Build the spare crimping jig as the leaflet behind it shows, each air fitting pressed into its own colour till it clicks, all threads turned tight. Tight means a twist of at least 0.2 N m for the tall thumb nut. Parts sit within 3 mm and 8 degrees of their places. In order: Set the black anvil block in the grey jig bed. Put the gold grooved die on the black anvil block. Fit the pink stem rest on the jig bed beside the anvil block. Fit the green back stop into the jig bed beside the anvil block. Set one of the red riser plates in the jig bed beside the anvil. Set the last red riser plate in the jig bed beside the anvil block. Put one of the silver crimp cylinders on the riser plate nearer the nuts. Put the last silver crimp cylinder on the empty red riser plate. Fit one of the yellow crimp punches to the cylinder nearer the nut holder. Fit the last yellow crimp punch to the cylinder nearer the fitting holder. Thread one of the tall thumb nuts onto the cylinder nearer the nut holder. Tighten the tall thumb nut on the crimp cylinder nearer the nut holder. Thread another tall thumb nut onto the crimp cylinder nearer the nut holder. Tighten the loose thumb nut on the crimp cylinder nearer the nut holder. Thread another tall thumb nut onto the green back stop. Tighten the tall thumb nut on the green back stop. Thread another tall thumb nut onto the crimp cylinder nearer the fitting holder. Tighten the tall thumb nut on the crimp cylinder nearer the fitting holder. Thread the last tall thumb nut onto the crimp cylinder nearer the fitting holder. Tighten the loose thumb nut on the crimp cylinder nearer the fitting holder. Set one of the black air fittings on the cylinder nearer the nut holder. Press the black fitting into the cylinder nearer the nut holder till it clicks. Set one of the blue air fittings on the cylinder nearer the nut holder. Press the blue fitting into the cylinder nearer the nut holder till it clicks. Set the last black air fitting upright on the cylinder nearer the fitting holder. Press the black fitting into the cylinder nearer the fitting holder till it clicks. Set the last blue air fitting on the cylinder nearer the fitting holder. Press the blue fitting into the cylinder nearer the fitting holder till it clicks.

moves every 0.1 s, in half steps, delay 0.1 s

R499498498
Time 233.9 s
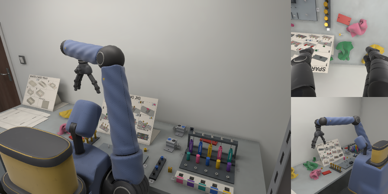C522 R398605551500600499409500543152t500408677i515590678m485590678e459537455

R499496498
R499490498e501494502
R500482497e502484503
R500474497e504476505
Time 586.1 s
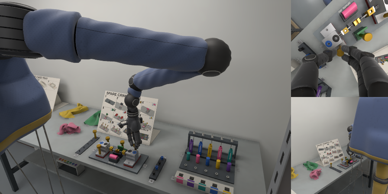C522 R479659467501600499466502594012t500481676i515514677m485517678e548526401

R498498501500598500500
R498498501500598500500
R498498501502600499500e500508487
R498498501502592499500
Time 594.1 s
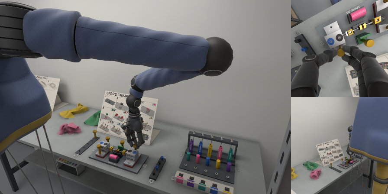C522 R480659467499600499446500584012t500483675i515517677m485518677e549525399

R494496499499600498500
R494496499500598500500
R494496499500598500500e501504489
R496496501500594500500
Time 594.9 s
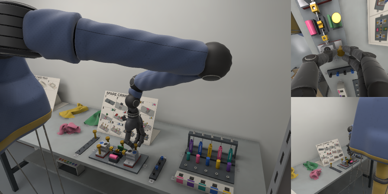C522 R479659467499600499571501571012t500483675i515517677m485517677e548529398

hold
R499496498500500500500
Rt500515494i500489496m500488496
R499494498500496500500t500507497i500495498m500494498
R500494500500490500500t500499500i500501500m500501500
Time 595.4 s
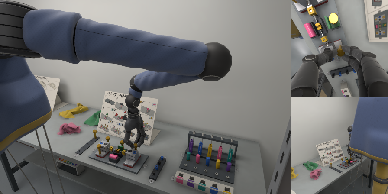C522 R479659467499600499573501568012t500483675i515517677m485517677e548529398

R500494500500476500500t500499500i500502500m500502500e502490499
R499494498500458500500t500498500i500503500m500503500
R499496498500436500500t500497500i500504500m500504500
R499496498500418500500
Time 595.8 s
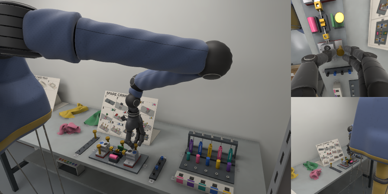C522 R479659467499600499556502583018t500479676i515520677m485520677e548528398

R500496500500406500500i500501500e503488500
R499498498500404500500t500498500i500501500m500502500
R500498500500404500500t500498500i500501500m500502500
R499498498500402500500t500497500i500502500
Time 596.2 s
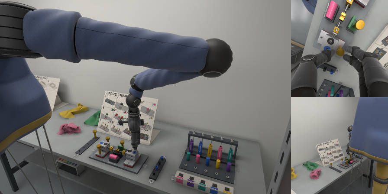C522 R480659467499600499493501600023t500477676i515522677m485523678e548526399

R500496500502402499500t500498501i500502501e502492496
R499496498502402499500
R498496501500404500500e502486503
R498498501500404500500m500501500
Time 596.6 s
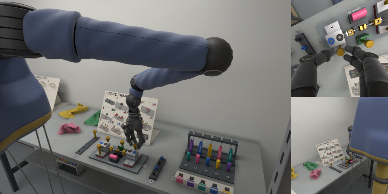C522 R480659467499600499430500571027t500474677i515525678m485524678e549525399

R498498504500402500500
R497498500500400500500
R498496501500400500500e501492502
R497496500500398500500
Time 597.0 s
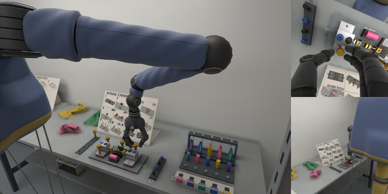C522 R480659468499600499400499508028t500474677i515525678m485525678e549524401

R497496502500398500500e502486506
R496498501500398500500
R495498504502398499500
R496498501500400500500e501494502
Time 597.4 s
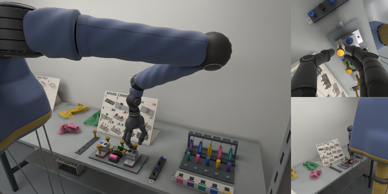C522 R480659468499600499421498438028t500474677i515525678m485525678e549522403

R494496499500400500500
R494496499500400500500e501490504
R494498499501398502500
R496498501501400502500e500492500
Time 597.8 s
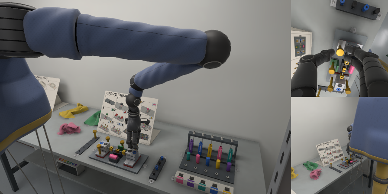C522 R480659469499600499482499402028t500474677i515525678m485525678e549520405

R496498498502398499500
R494496499502398499500e499490506
R495496496500400500500
R496496498500400500500
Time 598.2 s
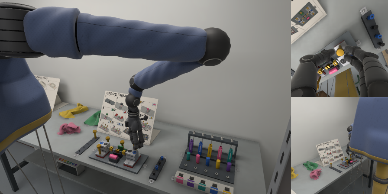C522 R479659469499600499553500415028t500474677i515525678m485525678e549518406

R496498498500400500500e503490500
R496498498500398500500
R496498498500398500500
R498496497500400500500e503488498
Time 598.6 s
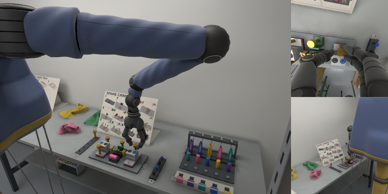C522 R479659468499600499596501473028t500474677i515525678m485525678e549517408

R498496497500400500500
R498496497500406500500
R498498497500440500500
R499498498500476500500
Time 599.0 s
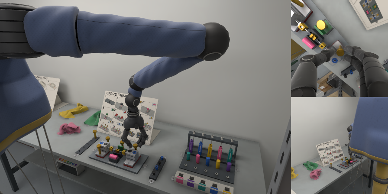C522 R479659468499600499592501540028t500474677i515525678m485525678e548515409

hold
hold
R496496498500504500500t500505500i500495500m500497501e502494496
R496496498500506500500t500506500m500496501
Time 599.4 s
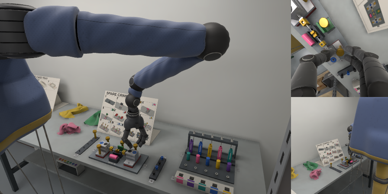C522 R479659468499600499590502544028t500474677i515525678m485525678e549515409

R496496501500510500500i500495500m500496500
R496498501500516500500t500501500i500499500m500498500
R497498500502536499500t500508497i500493498m500493498
R498496501502558499500t500517493i500487495m500487495
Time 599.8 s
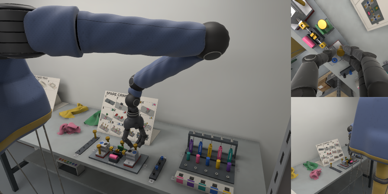C522 R479659468499600499594502534018t500480677i515520678m485521678e548514409

R498496501500578500500t500520491i500484494m500484494e500506490
R498496501500592500500t500519492
R498496501500600500500t500517493i500488496m500488496
R498496501500600500500t500515494i500490497m500490497e502508486
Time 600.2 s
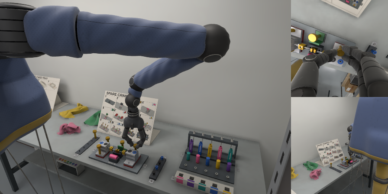C522 R479659468499600499597501477012t500482676i515516677m485518677e549516408

R498496501500600500500t500513495i500492497m500491497
R498496501500600500500t500512495i500493497m500492497
R498496501500600500500t500510496i500494498m500493498e500510487
R500496500498600501500t500509497m500494498
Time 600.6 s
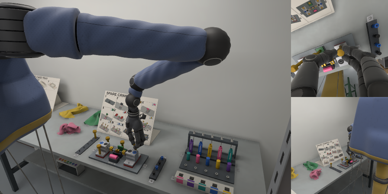C522 R479659469499600499557500418013t500482676i515517677m485518678e549518406

R500496500498600501500i500494498e500504490
R499496498499600498500
R499496498499600498500t500508497i500495498m500494498
R499496498500600500500t500507497m500495498e501508484
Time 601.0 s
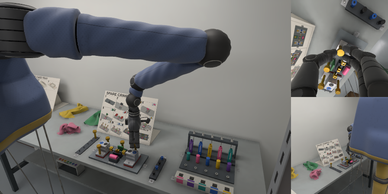C522 R480659469499600499489499401013t500482676i515517678m485518678e549519405

R500496497500602500500t500506498i500496499
R500496497500600500500m500496499
R499496498500600500500e499508486
R498498497499600498500
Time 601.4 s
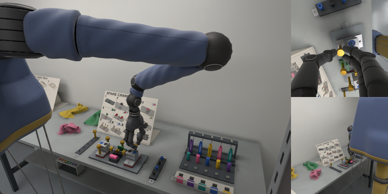C522 R480659469499600499425498434014t500482676i515518678m485519678e549522403

R498498497500600500500t500505498i500497499
R498496497500600500500m500496499e500504487
R498498497500600500500t500504499m500497499
R498498497500600500500i500498499
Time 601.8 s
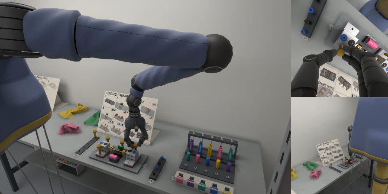C522 R480659468499600499400499500014t500482676i515518678m485519678e549523401

R496496498500602500500e500506487
R496498498500600500500t500503498m500498499
R496498498500600500500
R496498498498602501500t500503499i500499500e500508487
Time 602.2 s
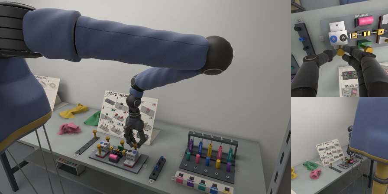C522 R480659467499600499425500566014t500481676i515518678m485519678e549524400

R496496498498600501500t500505498i500497499m500496499
R496496498499598498500t500509497i500494498m500493498
R496498498499600498500t500514495i500491497m500490497e500506493
R494496499500602500500t500512495m500491497
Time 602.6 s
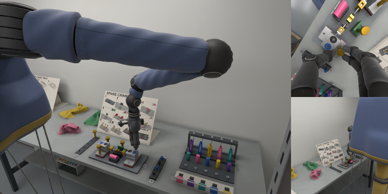C522 R480659467499600499488501599014t500482676i515517678m485518678e548527399

R496496501500602500500t500511496i500492497m500492497
R496496501500600500500t500509497i500494498m500494498e500504493
R496496501500596500500t500508497i500495498m500495498
R497496500500568500500t500507498i500496499
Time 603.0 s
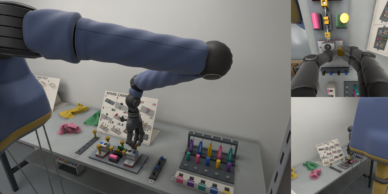C522 R479659467499600499557502582013t500482676i515517678m485518678e548528398

Rt500506498m500496499
R499498498499506498500i500497499
Rt500505498m500497499
Rt500504498i500498499m500498499
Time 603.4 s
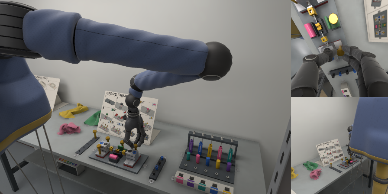C522 R479659468499600499574502567014t500482677i515517678m485518678e548529398

Rt500503499
R499496498500494500500t500502500i500499500m500499500
R499496498500486500500t500500501i500501500m500501500
R499496498500470500500t500499500i500502500m500502500
R499496498502454499500t500497499i500503500m500503500
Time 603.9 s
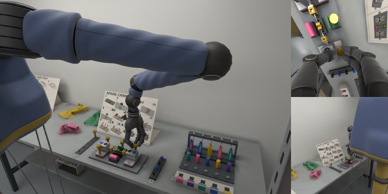C522 R479659468499600499571502570015t500480677i515518678m485519678e548529398

R500496497502432499500t500496499i500504500m500505500e502488496
R500498497500414500500t500495499i500505500
R499498498500404500500t500496500
R499498498500404500500
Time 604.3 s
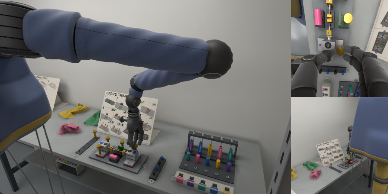C522 R480659467499600499532501595024t500476676i515522678m485523678e548527398

R500496500500404500500e502492499
R500496500500404500500
R498496501500402500500e503490500
R497498500500402500500
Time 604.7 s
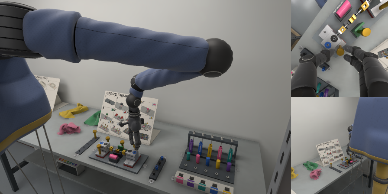C522 R480659468499600499464501593028t500474676i515524678m485524678e548526399

R498498501502402499500e501490502
R498498501502404499500
R498496501500404500500
R497496500500402500500e501488502
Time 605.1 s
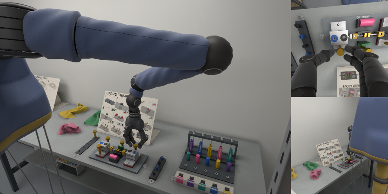C522 R480659468499600499412499547028t500474676i515524678m485524678e549524400

R497496502500402500500
R497496502500400500500
R496498501500400500500
R496498501502398499500e501492502
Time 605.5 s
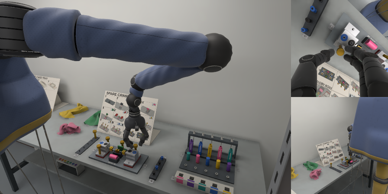C522 R480659468499600499402499478028t500474676i515524678m485524678e549523402

R496498501502400499500
R496496501500400500500
R496496501500398500500e503490500
R496498501500398500500
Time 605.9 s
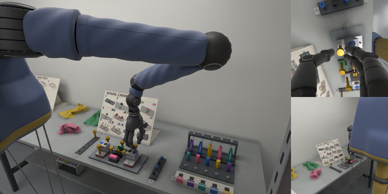C522 R480659469499600499443499418028t500474676i515524678m485524678e549521403

R494498499500400500500
R496498498500400500500e501490502
R496496498500398500500
R494496499503398500500
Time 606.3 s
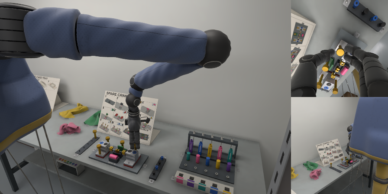C522 R480659469499600499512499401028t500474676i515524678m485524678e549520405

R493498498501398502500e502490499
R496498498500400500500
R497496500502398499500
R496498495502400499500e502488499
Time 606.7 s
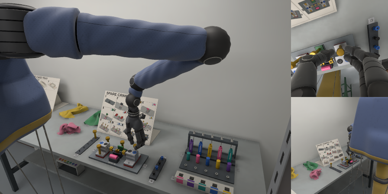C522 R479659469499600499576500435028t500474676i515524678m485524678e549517407

R496496495500398500500
R497496500500400500500
R498498497500400500500
R498498497500410500500e502492499
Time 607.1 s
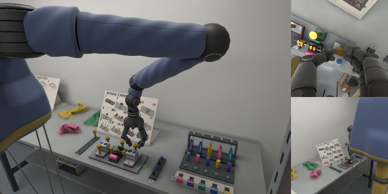C522 R479659468499600499600501503028t500474676i515524678m485524678e549515408

R498496497500442500500
R497496500500478500500
hold
hold
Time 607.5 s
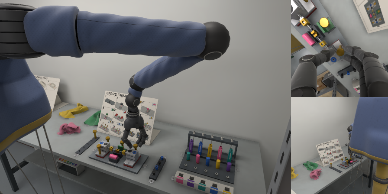C522 R479659468499600499589502545028t500474676i515524678m485524678e549514409

R497498500502504499500t500504500i500496500m500496500
R497498500502506499500t500505500i500495500m500495500
R497498500500510500500
R497496500500516500500t500501500i500499500m500499500
